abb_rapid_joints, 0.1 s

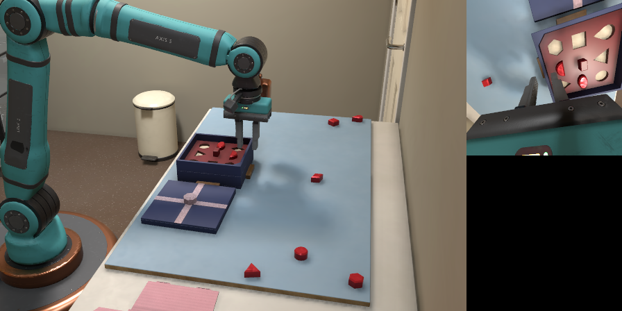R joints -9 8 95 0 77 -86, 723 100 99, 0 0 -100, -100 -9 0, 28. Base. Camera 1129 -1039 695, -32 83 -46, 93 36 -1
MoveAbsJ [-8.6,7.6,95.3,0.0,77.1,-86.3], vmax, fine, tool0;
g_MoveTo 27.8;
Set_base [0.0,0.0,0.0];

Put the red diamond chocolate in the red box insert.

MoveAbsJ [-8.5,14.3,86.5,0.1,79.1,-80.7], vmax, fine, tool0;
Set_base [0.0,-0.2,0.0];
